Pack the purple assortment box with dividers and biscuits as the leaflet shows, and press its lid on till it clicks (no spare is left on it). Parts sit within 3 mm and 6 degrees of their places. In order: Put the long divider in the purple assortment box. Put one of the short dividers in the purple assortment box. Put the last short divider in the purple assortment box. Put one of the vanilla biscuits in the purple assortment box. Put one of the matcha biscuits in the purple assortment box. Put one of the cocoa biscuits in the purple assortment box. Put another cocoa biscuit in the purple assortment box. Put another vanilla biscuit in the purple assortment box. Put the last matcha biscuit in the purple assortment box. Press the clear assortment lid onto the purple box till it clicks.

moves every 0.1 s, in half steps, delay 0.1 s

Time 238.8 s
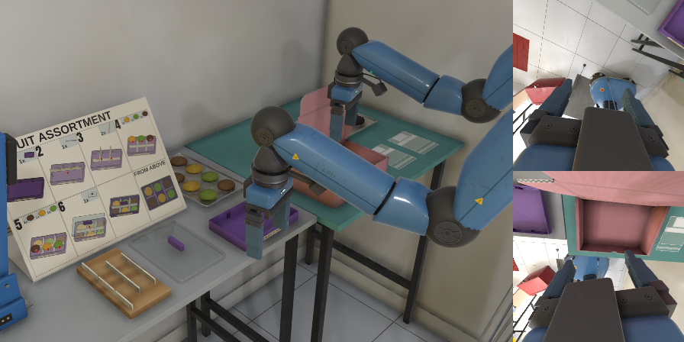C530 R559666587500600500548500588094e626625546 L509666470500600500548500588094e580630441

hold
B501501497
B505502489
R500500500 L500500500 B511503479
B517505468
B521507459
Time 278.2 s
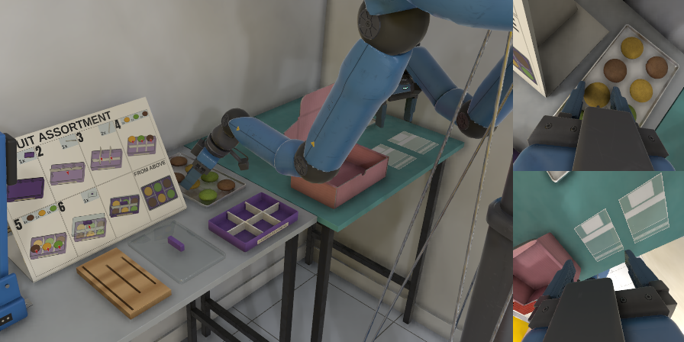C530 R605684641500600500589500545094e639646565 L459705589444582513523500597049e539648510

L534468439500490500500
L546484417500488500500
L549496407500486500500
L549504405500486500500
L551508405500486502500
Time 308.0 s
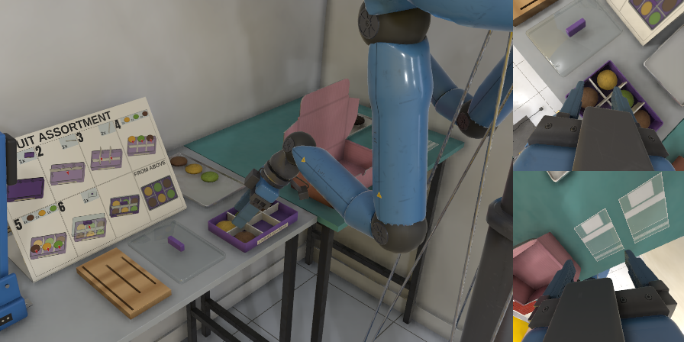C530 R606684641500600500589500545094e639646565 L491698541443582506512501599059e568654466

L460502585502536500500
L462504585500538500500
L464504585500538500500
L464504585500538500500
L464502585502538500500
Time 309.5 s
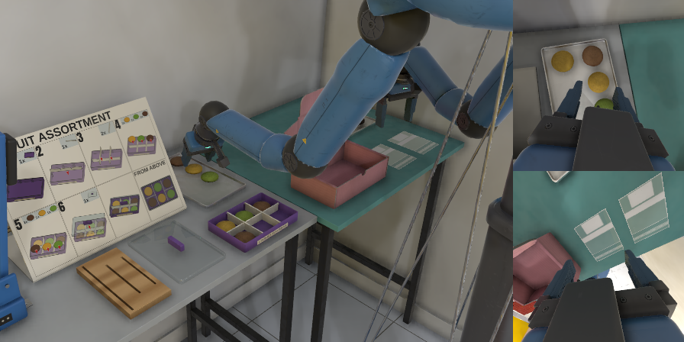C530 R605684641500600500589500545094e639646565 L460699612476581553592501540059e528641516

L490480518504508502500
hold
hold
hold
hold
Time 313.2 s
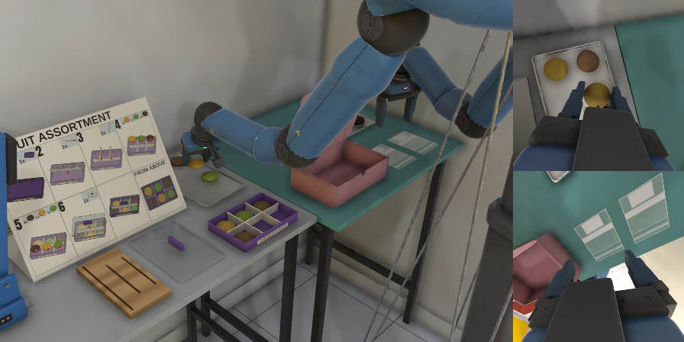C530 R605684641500600500589500545094e639646565 L462701610476582551590500543049e532645512

L546488429502464502500
L548502423500462500500
L550506423500462500500
L550508423500464500500
L550508423500464500500
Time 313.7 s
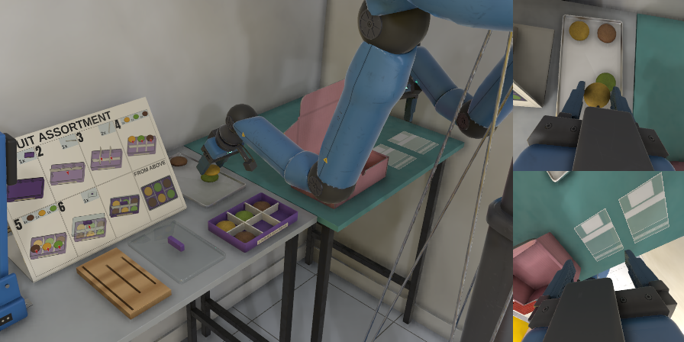C530 R605684641500600500589500545094e639645565 L475698591459582541571500571049e549654495

L550506423500462500500
L550504421500462500500
L550504421500464500500
L550506423500464500500
L550506423500464500500
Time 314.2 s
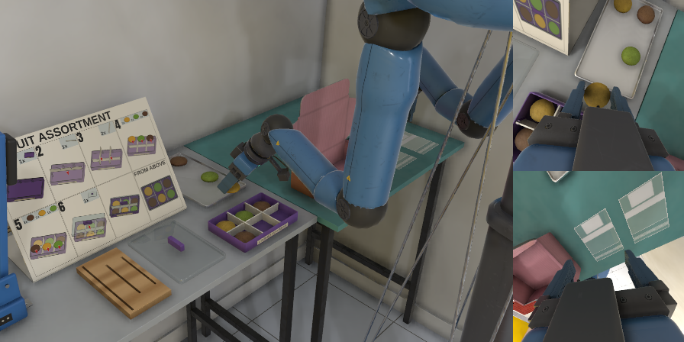C530 R605684641500600500589500545094e639645565 L488699570448582525542500591049e560656479

L550506421498462500500
L552506421500462500500
L552504423500464500500
L548504429500466500500
L537506445500474498500
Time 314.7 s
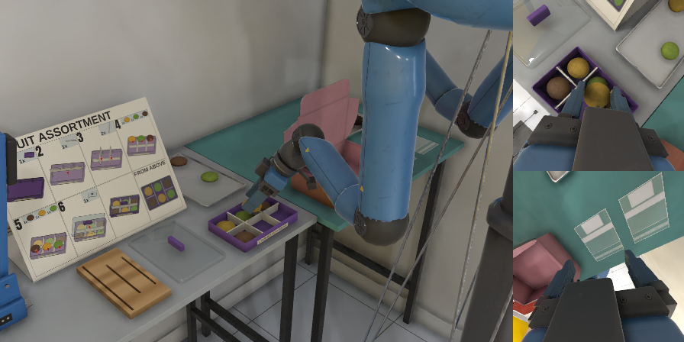C530 R605684641500600500589500545094e639645565 L502700549442581505509500600049e565654464

L525506463500484498500
L512504482500492500500
hold
L502502498
hold
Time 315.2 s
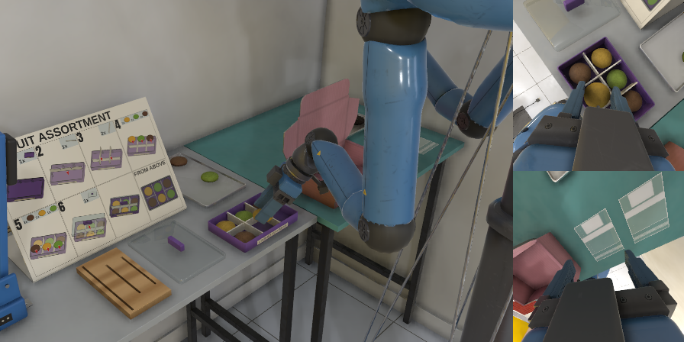C530 R605684641500600500589500545094e639645565 L506700543442582499498500600049e565654462

hold
hold
L504504496
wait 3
L502514498
L502524498
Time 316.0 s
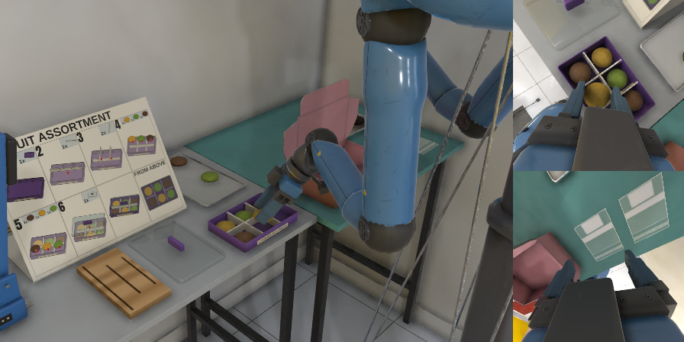C530 R605684641500600500589500545094e639646565 L506700543442582499498500600049e565654461

L502526496
L502522498
hold
L504504498
hold
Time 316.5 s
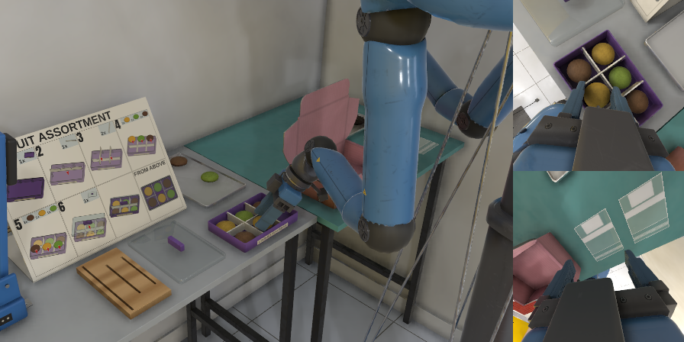C530 R605684641500600500589500545094e639646565 L506705543442582499498500600049e565654462

L502502496
L502502496500500500503
L502502498
hold
hold
hold
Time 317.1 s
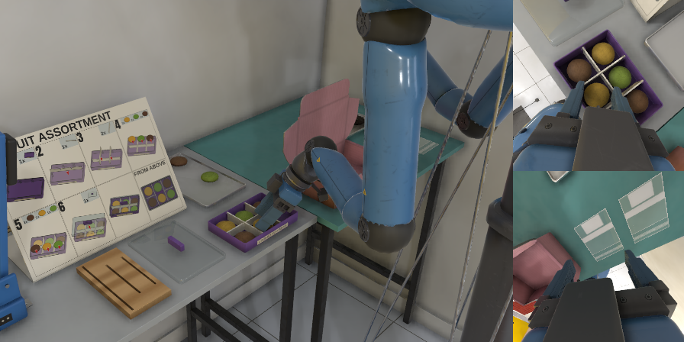C530 R605684641500600500589500545094e639646565 L506705543442582499498500600052e565654462

hold
hold
L502488498
L500472498
L496470508500506500500
L489474522500514500506
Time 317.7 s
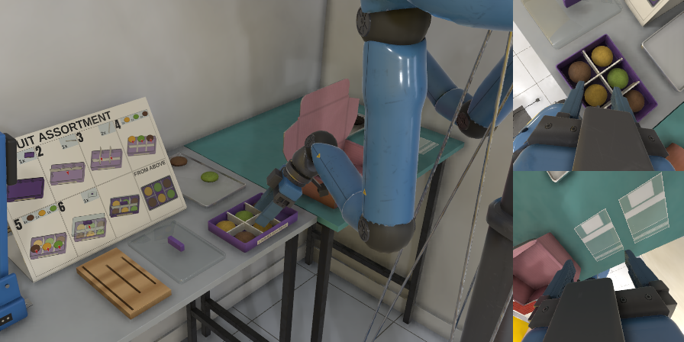C530 R605684641500600500589500545094e639645565 L506701543442582499499500600052e565654462

L477484541498524500500
L467494555500532500500
L464500561500536500500
L462502563500536500500
L462504563500536500500
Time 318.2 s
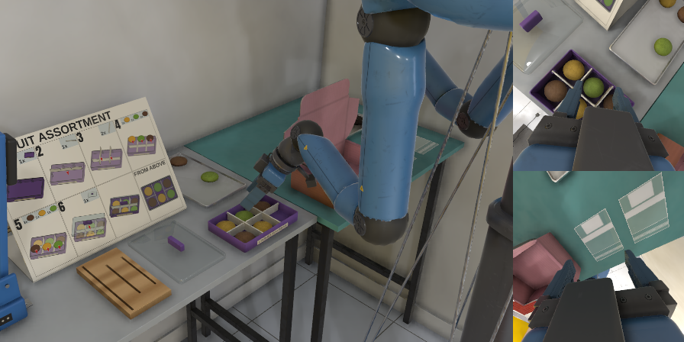C530 R605684641500600500589500545094e639646565 L497698559445582516528501596058e563655471

L464504563500538500500
L466504563502538500500
L466504563502538500500
L466504561500538500500
L466504561500538502500
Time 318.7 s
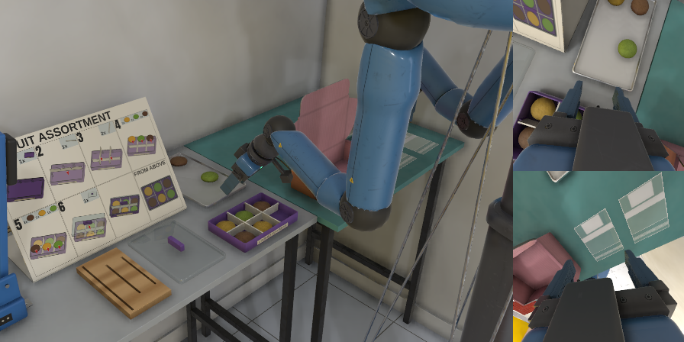C530 R605684641500600500589500545094e639646565 L487699577454582534560500580058e557655484

L466504561502538500500
L466504561502536500500
L466502561500536500500
L468502561500538500500
L468502559500536500500
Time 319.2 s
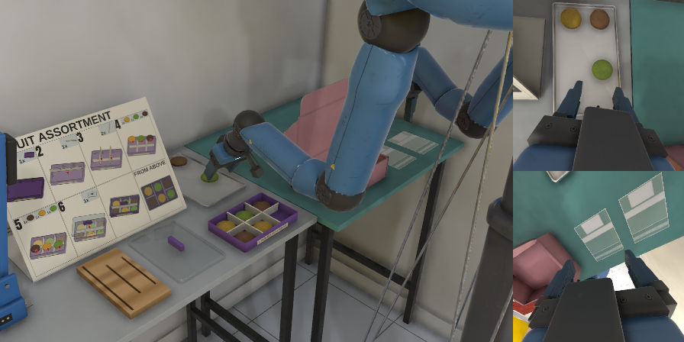C530 R605684641500600500589500545094e639646565 L477700595469582548584500554058e546652498

L471504553500534500500
L479502539500526500500
L487500522500516500500
L496500508500508500500
hold
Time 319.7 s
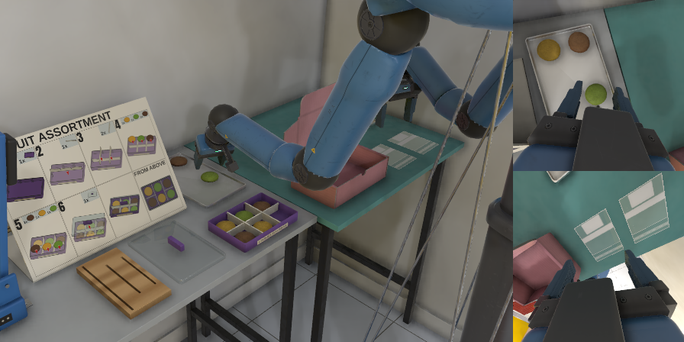C530 R605684641500600500589500545094e639646565 L471701605480582553594500535058e537648507

hold
L502500498
L500504498
L500520498502500500500
L502536496
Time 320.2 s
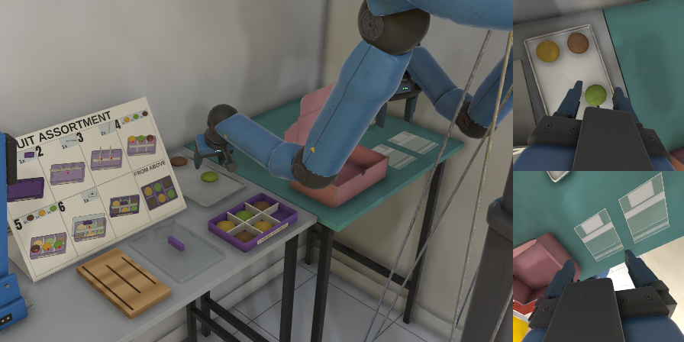C530 R605684641500600500589500545094e639646565 L471701605480582553594500535058e537648507

L504540494
L504532496
L502518496
hold
hold
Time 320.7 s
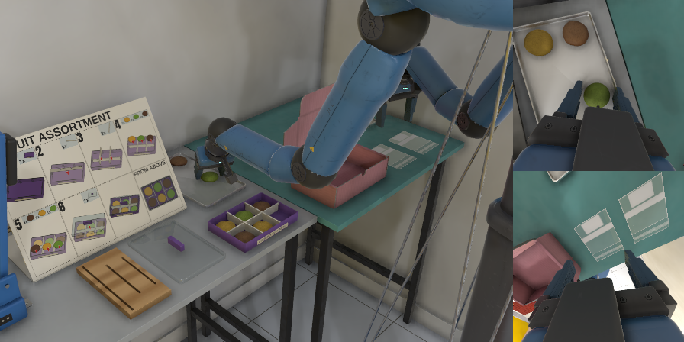C530 R605684641500600500589500545094e639646565 L471709605480582554594500535058e536648507

L502500496500498502497
hold
hold
hold
L502500498502500500497
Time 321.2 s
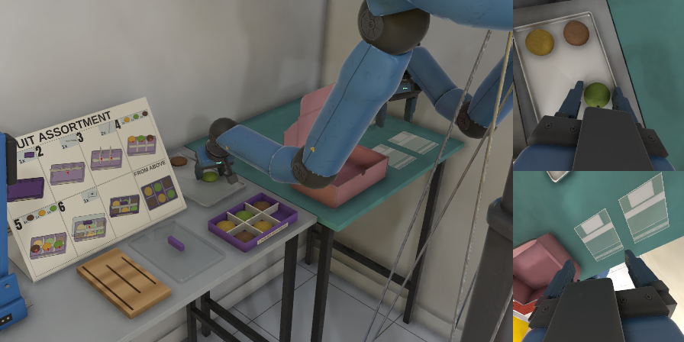C530 R605684641500600500589500545094e639646565 L471709605479582554593501536055e537648507

hold
L502500496500500500497
hold
L502498496500500500497
hold
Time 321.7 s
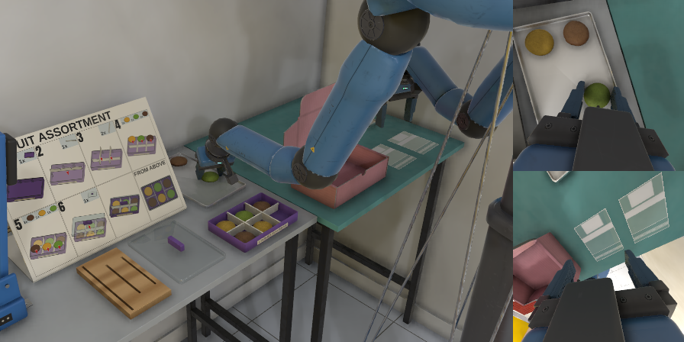C530 R605684641500600500589500545094e639646565 L471709605479582554593500536050e537648507

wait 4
L500498498
hold
hold
hold
L502484496
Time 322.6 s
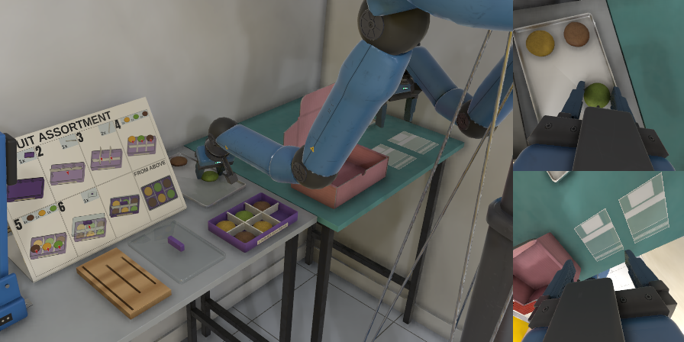C530 R605684641500600500589500545094e639646565 L471709605479582554593500536050e536648507

L504468494
L512458486500492500500
L521458475500484500500
L533468463500476500500
L541484453500468500500
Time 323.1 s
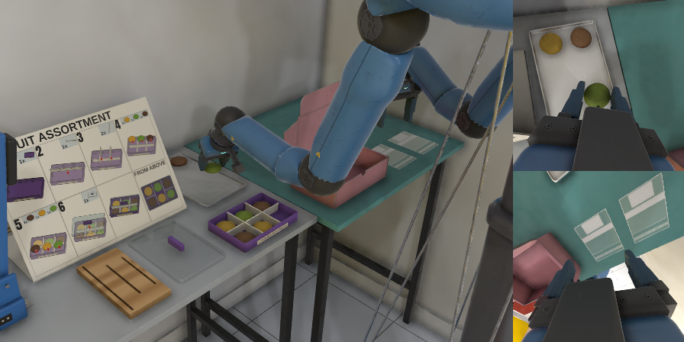C530 R605684641500600500589500545094e639646565 L475699600473582551589500546050e542651502

L547496447500464500500
L547502447500464500500
L547504447500464500500
L546504445500462500500
L548504445500462500500
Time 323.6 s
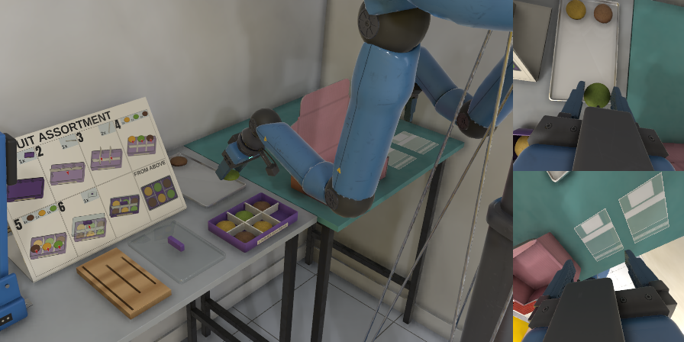C530 R605684641500600500589500545094e639645565 L488699586457582539568501574050e554655489

L548506445500464500500
L548506445500464500500
L548504443500464500500
L550504443500462498500
L550506445500462498500
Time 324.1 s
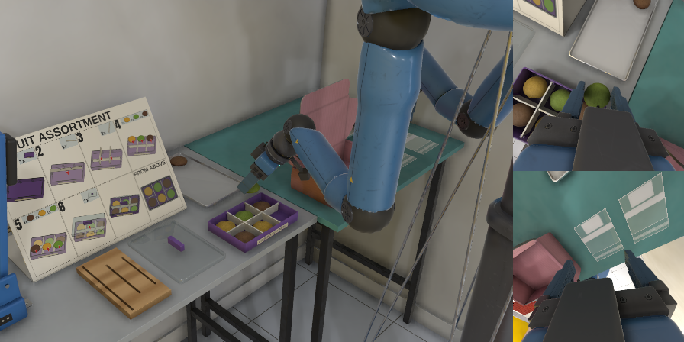C530 R605684641500600500589500545094e639645565 L501699571447582522539500592050e560656478

L550504445500464500500
L550504445500464500500
L550506445500464500500
L547506449500466500500
L537504461500474500500
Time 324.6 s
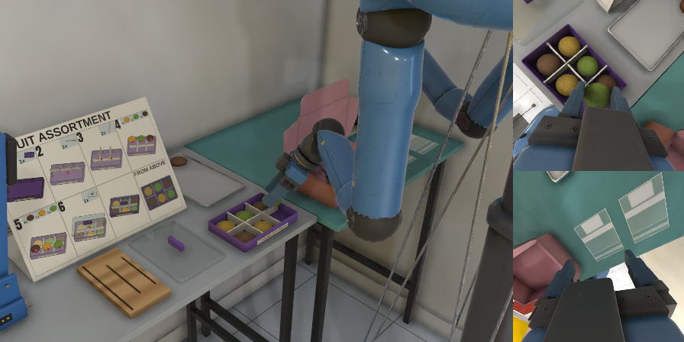C530 R605684641500600500589500545094e639645565 L514700557442581503506500600050e561655471

L523504473500484500500
L512504486500492498500
hold
hold
hold
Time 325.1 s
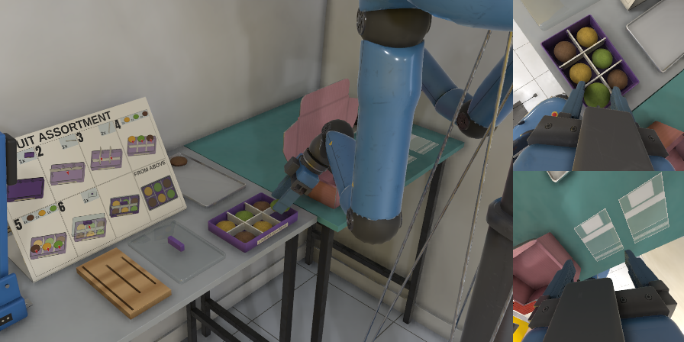C530 R605684641500600500589500545094e639646565 L517700554443582499498500600050e561655470

hold
L504502498
L506504498
hold
L502502496
hold
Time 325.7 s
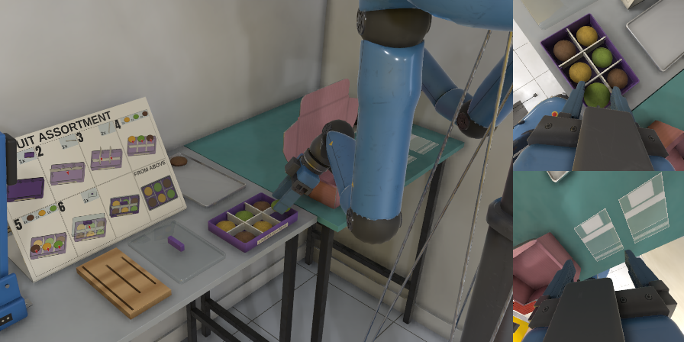C530 R605684641500600500589500545094e639646565 L517700554443582499498500600050e561655470

hold
L502512498
L500522500
L500524500502498500500
L502520498
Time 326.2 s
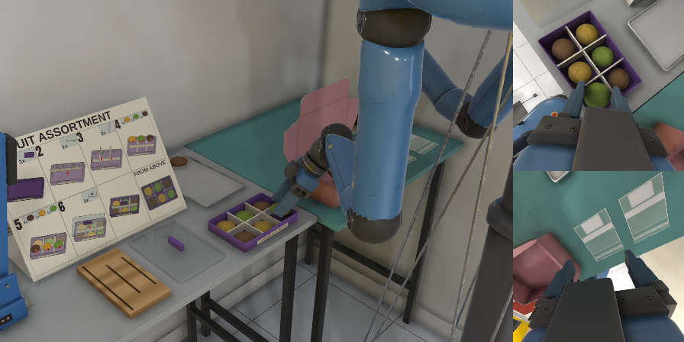C530 R605684641500600500589500545094e639646565 L517704554443582499498500600050e561655470

L504512496
hold
L502502498
L502502498
L502502498500500500503
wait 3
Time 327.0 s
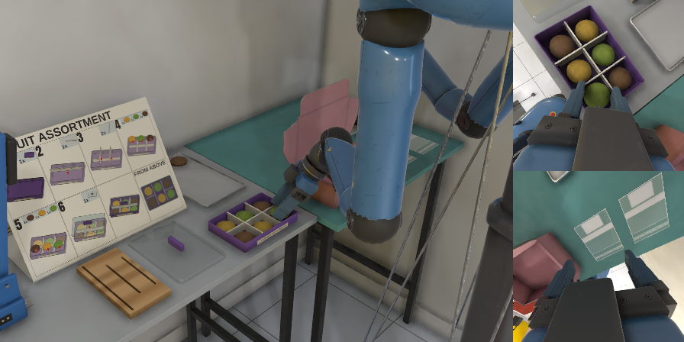C530 R605684641500600500589500545094e639646565 L517705554443582499497500600050e561655470

hold
hold
hold
L502486498
L500472496500502500500
L488468490500506496500
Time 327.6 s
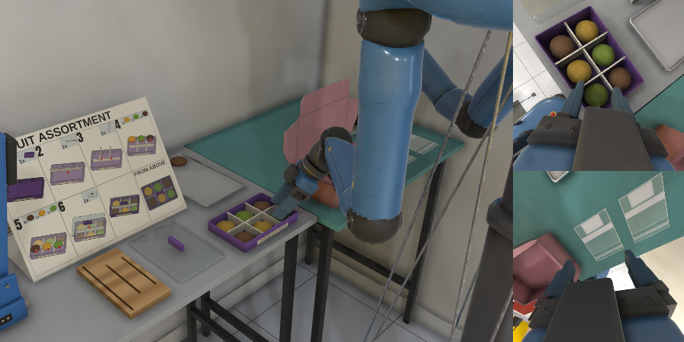C530 R605684641500600500589500545094e639646565 L517704554443582499497500600053e561655470

L471474481500512492497
L449484469500520486500
L431494458497526480500
L423500454497530478500
L423504452495530478500
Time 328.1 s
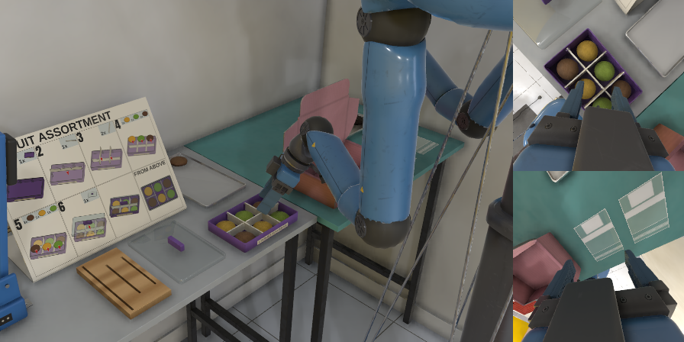C530 R605684641500600500589500545094e639646565 L504697547455589507515500599050e567655466

L421506452493530478497
L421504452491530478500
L421504450489530478497
L421504450489530478500
L421502448489530480500
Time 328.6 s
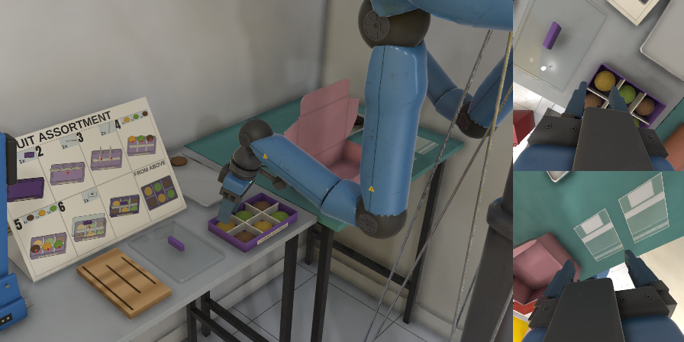C530 R606684641500600500589500545094e639646565 L483698535478597511542500591044e560656479

L421502448487530480500
L423502448485530480500
L429500452486528482500
L447500461488522488500
L465500475492514494500
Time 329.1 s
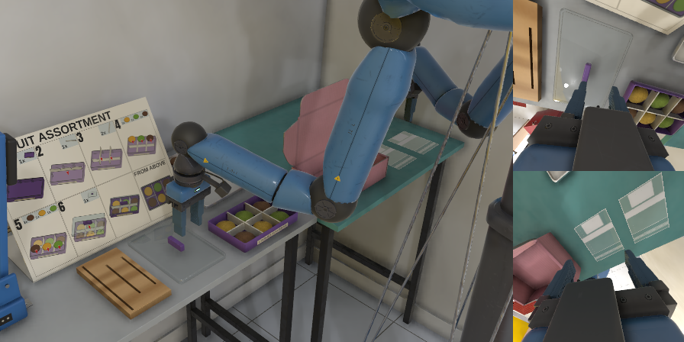C530 R605684641500600500589500545094e639646565 L462698522498600503565499576044e538653487

L486502486496506498500
hold
L502500496500500500500
hold
L500504498
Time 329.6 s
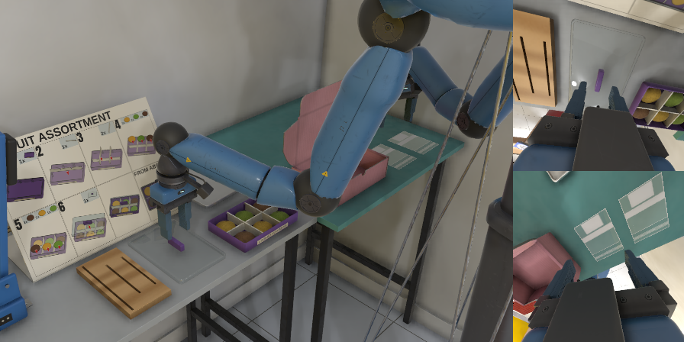C530 R606684641500600500589500545094e639646565 L459698520500600500569500573044e535652488

L500514498
L502524498500502500500
L502534498
L500540500500502500500
L500536498
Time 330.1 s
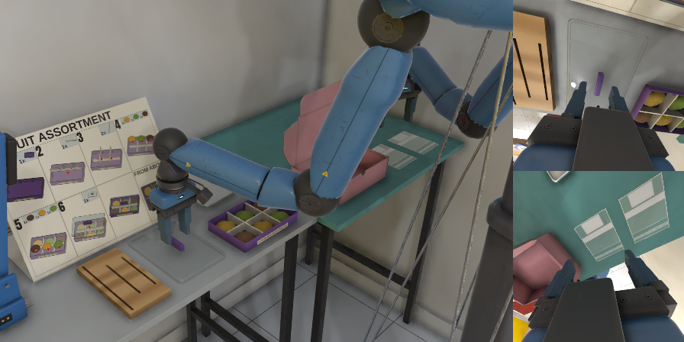C530 R605684641500600500589500545094e639646565 L458704521500600500569500572044e535652488

L502524498
L502512496
hold
hold
L502500498500500500460
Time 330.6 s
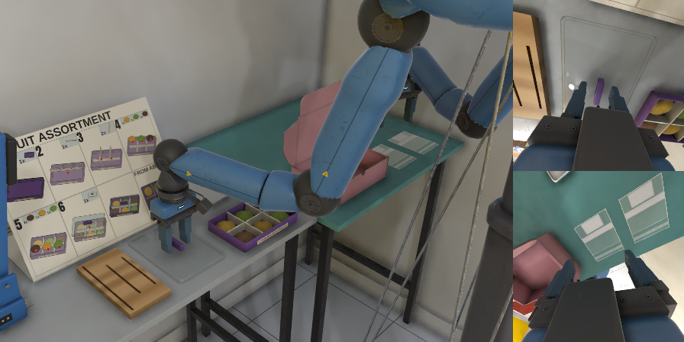C530 R605684641500600500589500545094e639646565 L458708521500600500570500572044e536652488

L502502498500500500460
L500502498500500500460
hold
L502500496500500500460
L502500496500500500473
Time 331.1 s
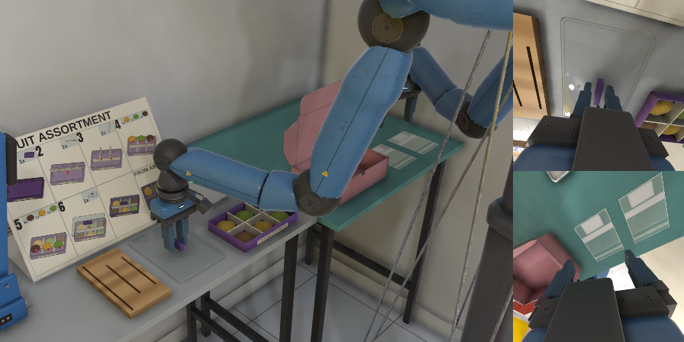C530 R605684641500600500589500545094e639646565 L458709521500600499570500572013e536652488

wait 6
L500500496
hold
hold
hold
L502484496
L502466496
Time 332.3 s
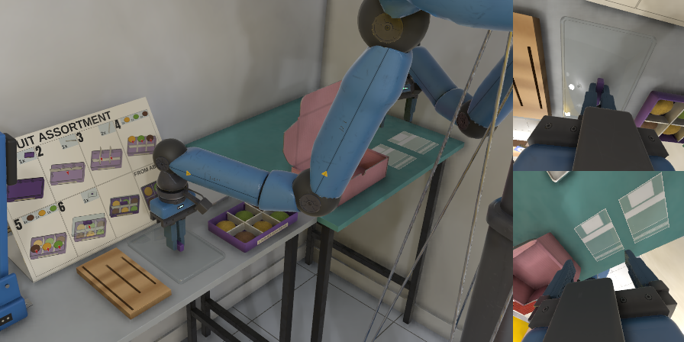C530 R605684641500600500589500545094e639646565 L458708521500600499570500572011e536652488

L504456498502496500500
L510452502502492500500
L520460509500484500500
L528474515500474500500
L537488519502468500500
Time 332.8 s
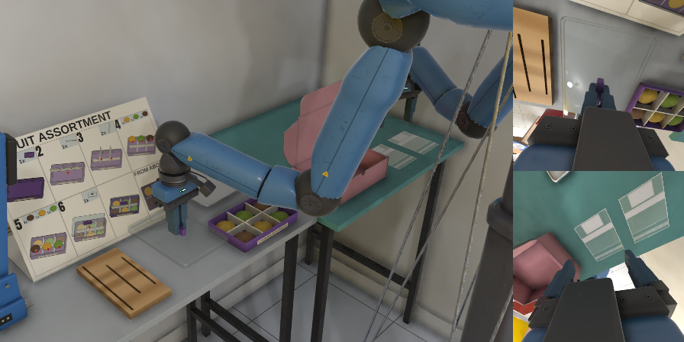C530 R605684641500600500589500545094e639646565 L461697523500600500563500578011e537652488

L541496521502464498500
L541500521502464500500
L539500521502464500500
L541502521502464500500
L541502523502464500500
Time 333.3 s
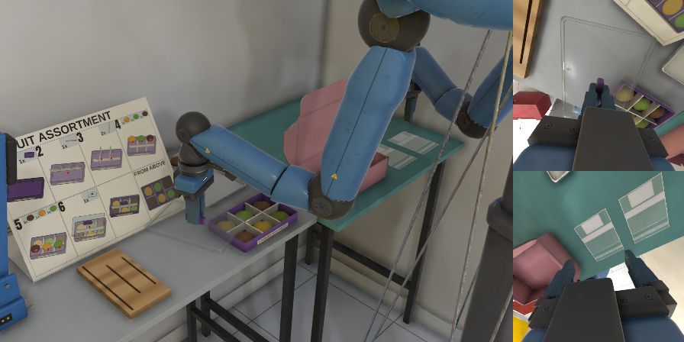C530 R605684641500600500589500545094e639646565 L471695528499600501536499593011e543654487

L541502521502464500500
L539500521502464500500
L539500521502464500500
L541502521502464500500
L541500521502464502500
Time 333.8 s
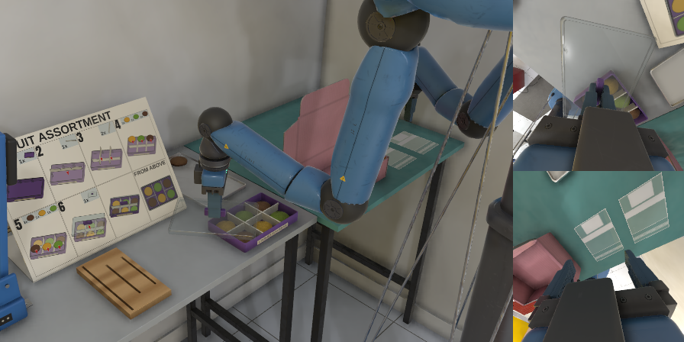C530 R605684641500600500589500545094e639646565 L482695536498600502499498600011e550655485

L541500521502462502500
L539500521502462500500
L539502521502464500500
L539502521502464500500
L541502521502464502500
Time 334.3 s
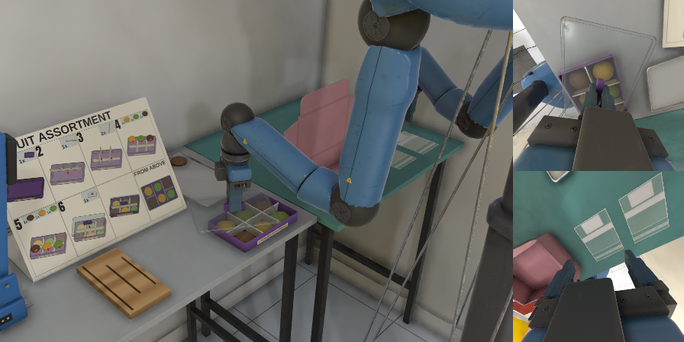C530 R605684641500600500589500545094e639646565 L493695543496600502465497594011e555655483

L541504521502464502500
L541506521502464500500
L539508521500464500500
L537510519500466500500
L528510513502476500500
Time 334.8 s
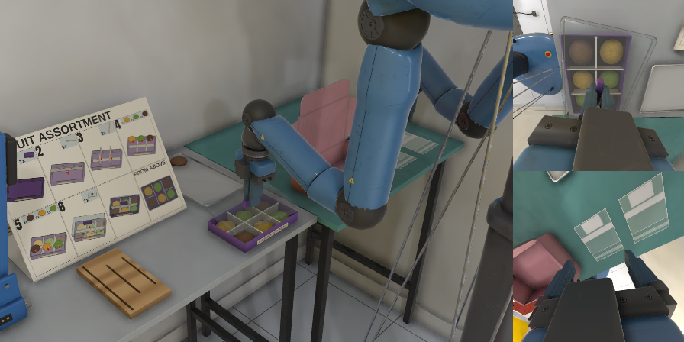C530 R605684641500600500589500545094e639646565 L504696549494600501435496576011e557656482

L518508508502484500500
L508506502500492500500
hold
hold
hold
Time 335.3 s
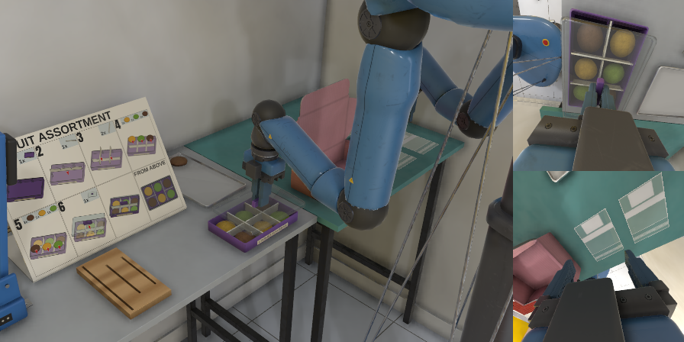C530 R605684641500600500589500545094e639646565 L507698551494600501428496569011e558656482

hold
L496504490
L490508484
L488510482
L490510484502500502500
L494510488
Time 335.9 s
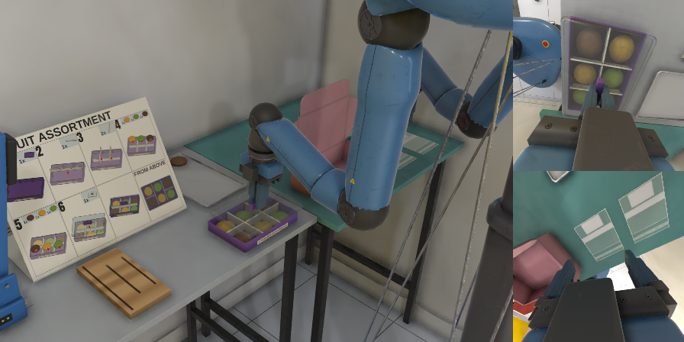C530 R605684641500600500589500545094e639646565 L504699549494600501428495569011e558656481

L498512494
L498508498
L496504498
L496504498500498498500
L498508496500498496500
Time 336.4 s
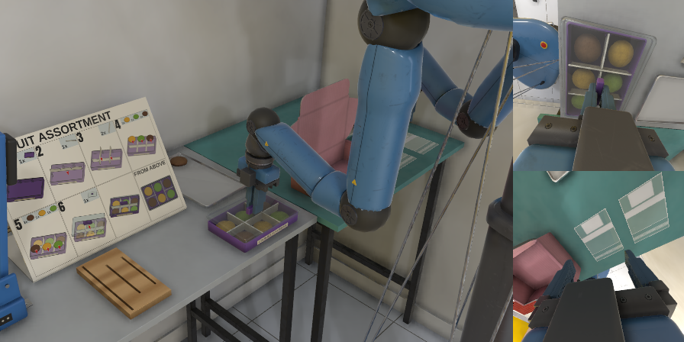C530 R605684641500600500589500545094e639646565 L503701548494600501428495569011e558656481

L498508496498500494500
L500508496498500494500
L502508498500500496500
L502508498500500496500
L502506498
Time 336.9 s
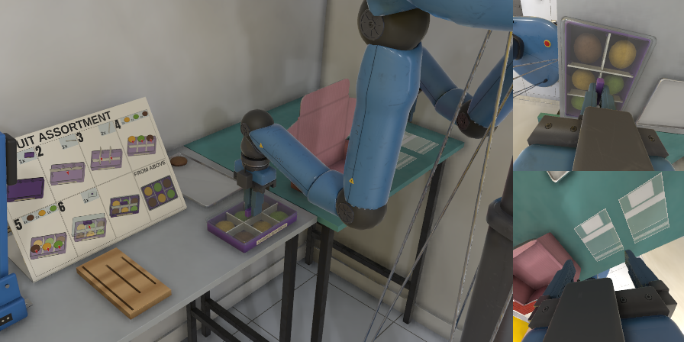C530 R605684641500600500589500545094e639646565 L503703548499600500427499569011e557656482

L502506498
hold
hold
L502502496
hold
L502504496
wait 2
L502512496
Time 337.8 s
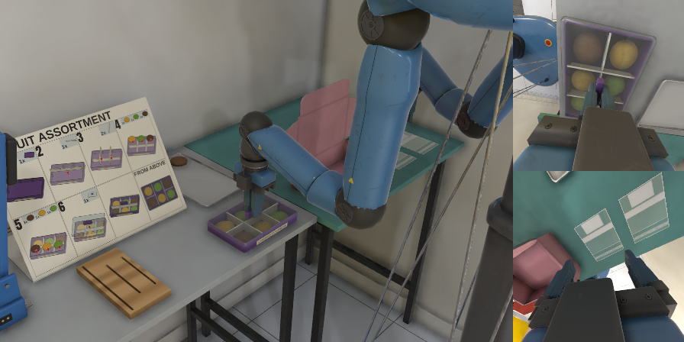C530 R605684641500600500589500545094e639645565 L503704548500600500427500569011e557656482

L504520496
L504528496
L504536496
L504538496
hold
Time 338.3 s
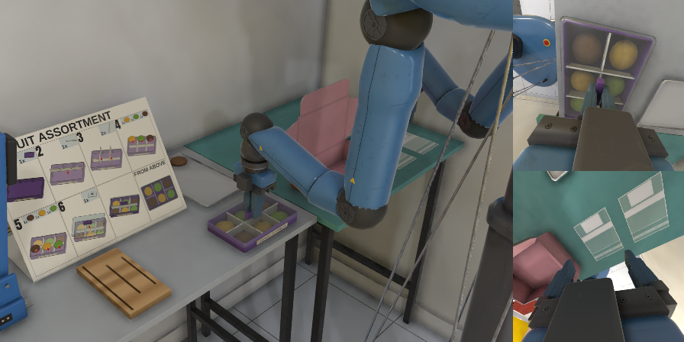C530 R606683640500600500589500545094e639645565 L503705548499600501427499569012e556655483

hold
hold
L504518496
L504504496
L504498496
L502496496
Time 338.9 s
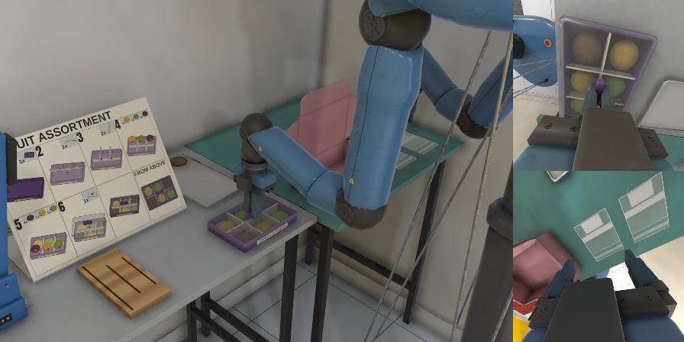C530 R605684641500600500589500545094e639646565 L503705548500600500427500569011e557656482

L502494496
hold
hold
hold
L500504498
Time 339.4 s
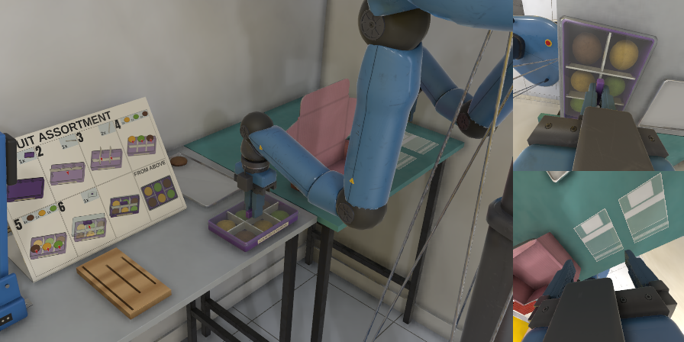C530 R606684641500600500589500545094e639646565 L503704548500600500427500569011e557656482

L502508498500500500510
L502506498500500500504
L502502496
hold
L502500496500500500512
